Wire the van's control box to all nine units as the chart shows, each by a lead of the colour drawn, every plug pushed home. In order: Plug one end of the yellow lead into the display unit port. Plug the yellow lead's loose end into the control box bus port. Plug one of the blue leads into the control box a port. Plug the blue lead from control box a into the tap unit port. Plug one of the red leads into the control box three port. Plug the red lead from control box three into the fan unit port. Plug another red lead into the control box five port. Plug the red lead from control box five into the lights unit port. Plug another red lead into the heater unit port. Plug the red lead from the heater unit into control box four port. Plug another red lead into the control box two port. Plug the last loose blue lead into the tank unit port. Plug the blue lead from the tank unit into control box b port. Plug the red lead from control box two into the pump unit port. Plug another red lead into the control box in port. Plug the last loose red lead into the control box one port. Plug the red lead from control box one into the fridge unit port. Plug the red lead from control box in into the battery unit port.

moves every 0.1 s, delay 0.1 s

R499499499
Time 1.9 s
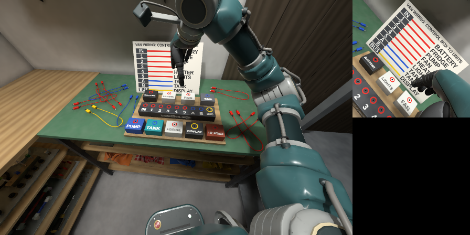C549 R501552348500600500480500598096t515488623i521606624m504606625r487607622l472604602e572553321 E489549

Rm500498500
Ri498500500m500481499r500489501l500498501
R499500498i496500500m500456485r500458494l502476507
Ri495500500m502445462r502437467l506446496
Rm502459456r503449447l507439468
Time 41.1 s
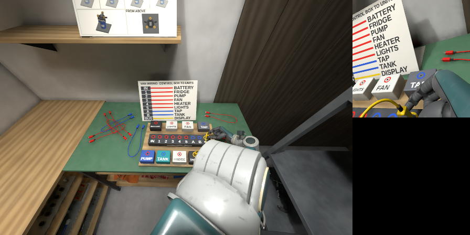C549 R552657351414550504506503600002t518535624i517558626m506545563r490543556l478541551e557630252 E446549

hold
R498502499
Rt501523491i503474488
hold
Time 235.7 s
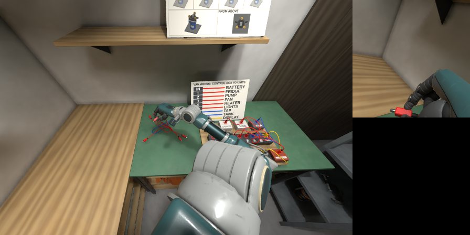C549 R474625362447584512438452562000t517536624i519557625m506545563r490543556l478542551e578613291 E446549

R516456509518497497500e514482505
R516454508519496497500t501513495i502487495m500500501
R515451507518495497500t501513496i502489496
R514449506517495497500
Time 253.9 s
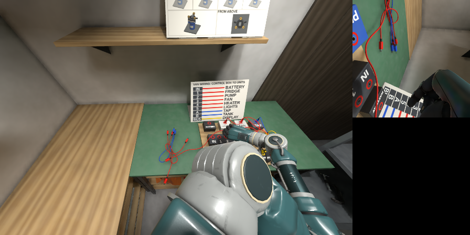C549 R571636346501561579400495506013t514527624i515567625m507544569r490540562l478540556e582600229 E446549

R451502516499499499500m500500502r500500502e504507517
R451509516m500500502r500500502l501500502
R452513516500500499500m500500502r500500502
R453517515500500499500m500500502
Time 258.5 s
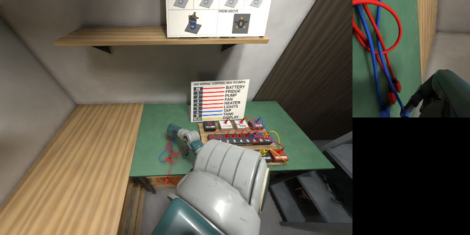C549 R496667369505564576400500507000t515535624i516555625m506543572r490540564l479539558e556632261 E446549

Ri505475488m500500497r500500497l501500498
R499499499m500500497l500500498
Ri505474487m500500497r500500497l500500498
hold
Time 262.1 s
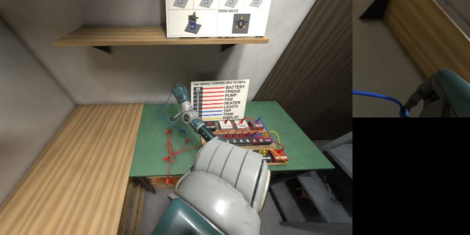C549 R502606406493511599454411506000t517535624i518556625m507545563r490543556l478542551e565623291 E446549

R533492471503499518500e519494475
R534494471501499519500
R533497472500499519500
R532500473498500518500
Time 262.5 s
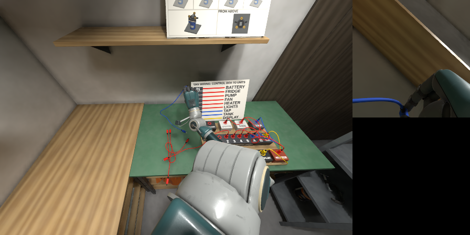C549 R516603395490506599480402504000t517535624i518556625m507545563r490543556l478542551e573621280 E446549

R531502475496500518500
R529503476495501518500
R528504478494502518500e500500468
R527505479494502518500e498500468
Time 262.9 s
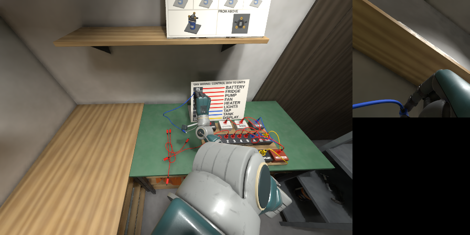C549 R530604384489509599507401510000t517535624i518556625m507545563r490543556l478542551e577619267 E446549

R526506479493502517500e498499469
R524507480492503516500e503493473
R524507481492504516500e508488478
R523508481492504516500e511485481
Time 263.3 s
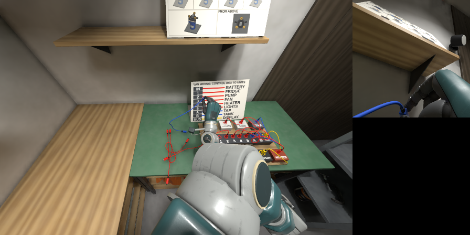C549 R541607375489517598533408520000t517535624i518556625m507545563r490543556l478542551e577617253 E446549

R522509481492505516500e511485482
R522509481492505516500e505488480
R521510481492506515500e498492476
R520510481491507515500e495494476
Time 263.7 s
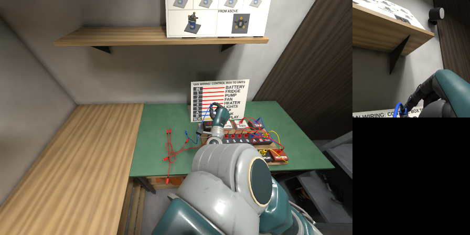C549 R552612367490527596556422527000t517535624i518556625m507545563r490543556l478542551e581611244 E446549

R521510481491507515500e496493477
R521511481491507514500e497491479
R520513479490508514500t501524490i503475488e498490480
R519514478490509513500e499489481
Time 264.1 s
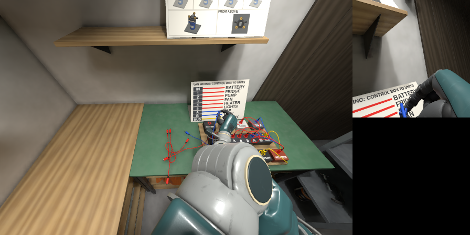C549 R562617359493538592575440530000t517535624i518556625m507545563r490543556l478542551e579607233 E446549

R519515477490509513500e499488482
R518516477490509513500e506481487
R517518475491510512500e512477492
R516520474490511511500e513477495
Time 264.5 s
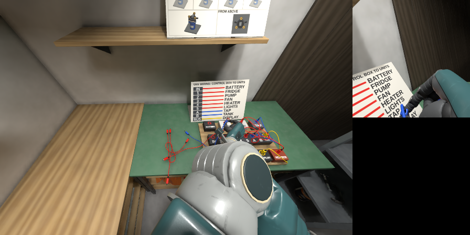C549 R571624348497550587588461526000t515535624i516556625m507545563r490543556l478542551e580601225 E446549

R514521473491512511500e510481495
R512522473491513511500e507485495
R510526471491513511500e501491493
R508529471491513510500e496497491
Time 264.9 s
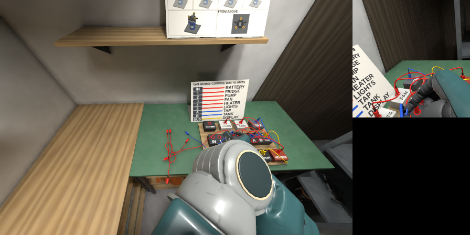C549 R577634336503561579597480512000t515535624i516556625m507545563r490543556l478542551e583593222 E446549

R506533471490512510500e495499493
R504535474491510511500e497499496
R502531481493508509500e500500500
R500522489495505507500e501501503
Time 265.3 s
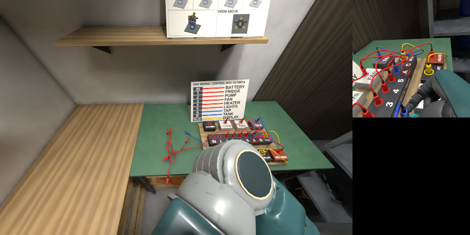C549 R580649324505571570600496497000t515535624i516556625m507545563r490543556l478542551e581592219 E446549

R499511496497502504500e502500503
R499503499e502500502
Re502499502
hold
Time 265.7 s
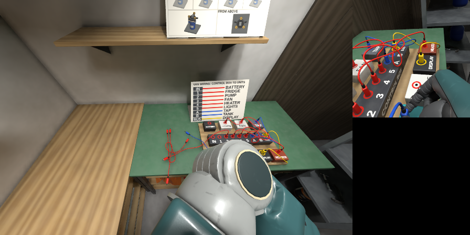C549 R580654322503574567600501494000t515535624i516556625m507545563r490543556l478542551e582592219 E446549

hold
hold
Re488509493
Re476517486
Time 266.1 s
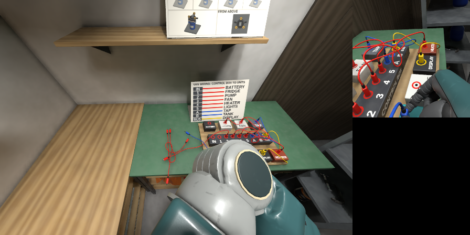C549 R580654322503574567600501494000t515535624i516556625m507545563r490543556l478542551e582592219 E446549

Re471519485
Re470518487
Re478513492
hold
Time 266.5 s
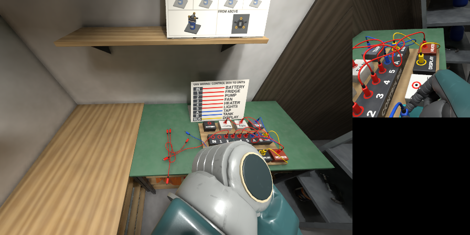C549 R580654322503574567600501494000t515535624i516556625m507545563r490543556l478542551e570599213 E446549

hold
R499500500
R499502500e504499503
R499504500499500500500e508498505
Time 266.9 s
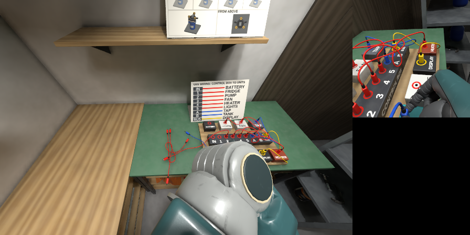C549 R580654322503574567600501494000t515535624i516556625m507545563r490543556l478542551e568600212 E446549

R499504500e509497506
R499504500e509496506
R499504500e509496506
R498504499e508497505
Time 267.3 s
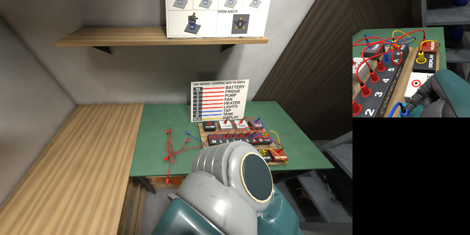C549 R581656322503574567600501494000t515535624i516556625m507545563r490543556l478542551e571599214 E446549

Re505498503
hold
hold
hold
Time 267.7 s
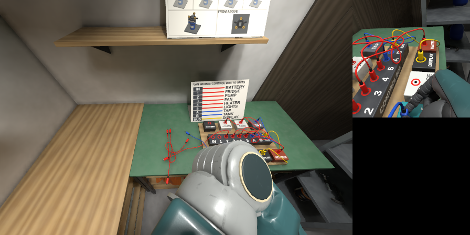C549 R580657322503574567600501494000t515535624i516556625m507545563r490543556l478542551e573598215 E446549

R498501501498500498500e505502507
R497502502496500496500e510502512
R497503502e510500512
R498504501499500498500e509498509
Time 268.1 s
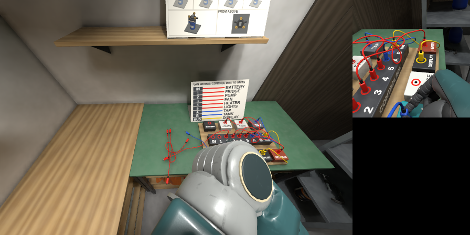C549 R580657323506576564600498494000t515535624i516556625m507545563r490543556l478542551e575599217 E446549

R499505500e509497507
R499504500e509497507
R498505500e508497507
R498505500e508497508
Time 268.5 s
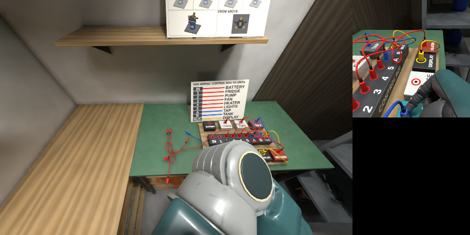C549 R580658323507576564600496494000t515535624i516556625m507545563r490543556l478542551e579597221 E446549

R499506500e508497508
R499506501e507498508
R498507501e504500506
R498507501
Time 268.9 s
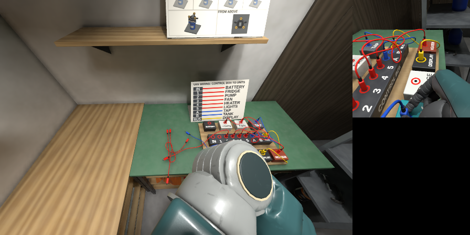C549 R580659323507576564600496494000t516535624i516556625m507545563r490543556l478542551e582595223 E446549

R498507500
R498507500
hold
hold
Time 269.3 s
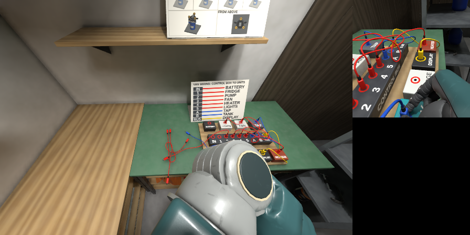C549 R581660323507576565600496494000t517536624i516556625m507545563r490543556l478542551e583595224 E446549

hold
R498502501t500512496i502487495
R498499501t501500500i500499500
Rt500499500i500501500
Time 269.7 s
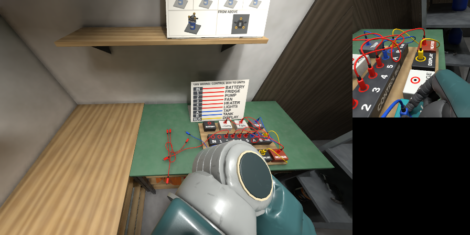C549 R580659323507576564600496494000t516535624i516556625m507545563r490543556l478542551e583595224 E446549

R498499500t501499500i500501500
R497493495t501498500i500502500
R497483489i500502500
R496468486500498500500t499494500i499507499m500498503r500499504l500498502e482489470
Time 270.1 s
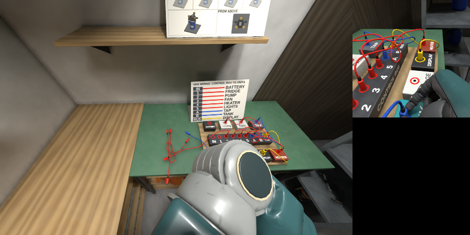C549 R580657321506577564600497494005t517533624i516560626m507545563r490543556l478542551e582594222 E446549

R495456491500496500500i499507499m500497504l501497503e469494462
R491455506500492500500i499506500m500499507r500498507l501498505e484497483
R488464526500489500500t499498500e510501509
R484476540500487501500m500500504r500500504e529502533
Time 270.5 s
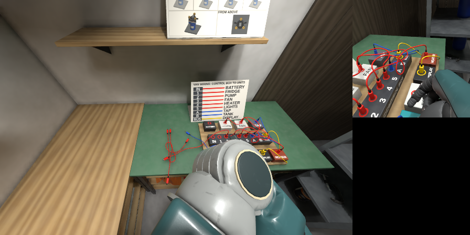C549 R577640321501577564600497503012t516528624i515567625m507542569r490541561l479539555e575591212 E446549

R479484545500486501500i500499500m500500502r500500502l500500502e535503545
R475489545500486500500m500500502r500500502e530507550
R472493544500487500500m500500502l500500502e522511551
R470495543501487501500r500500502l500500502
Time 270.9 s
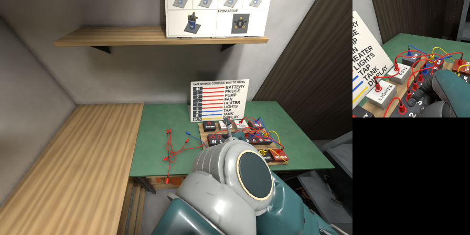C549 R567634340487577562597498523013t516527624i515567625m507543572r490541565l479539558e587593228 E446549

R468497542500487501500m499501502e501525542
R465498539500486500500e486538536
R462498536500486500500e484535535
R458499531500487501500e491521539
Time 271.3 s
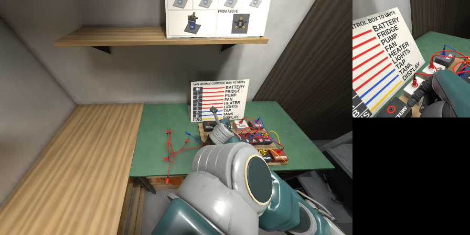C549 R553633358473577558590499543013t516527624i515567625m506543574r490541566l478539559e588604247 E446549

R455502525500487501500e496511539
R455510514500486500500e496508528
R457519504500486500500e495507515
R468533497500486501500e497504501
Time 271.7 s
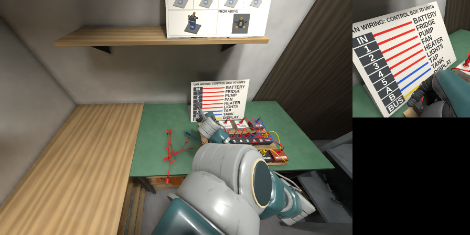C549 R534636366462577551580500560013t516527624i515567625m506543574r490541566l478539559e585611262 E446549

R480545495500487501500e499501493
R490551495500489501500e498502490
R496550496500492501500e495504492
R498539497500496500500
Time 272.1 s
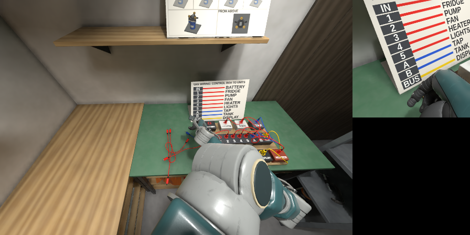C549 R525655365452577543568501573013t515527624i515567625m506543574r490541566l478539559e583613261 E446549

R499524498
R500511499
R500504499
hold
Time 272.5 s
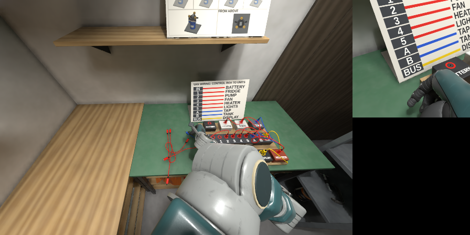C549 R525664365451576542566501575013t515527624i515567625m506543574r490541566l478539559e580616259 E446549

hold
R499508499
R498517499
R497522501
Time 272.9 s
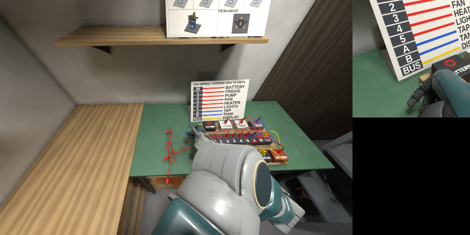C549 R525667364451577542566501575013t515527624i515567625m506543574r490541566l478539559e580616258 E446549

R495523502500499499500e491508504
R494519503e492507506
R494512504500500500500e492506506
R496506503
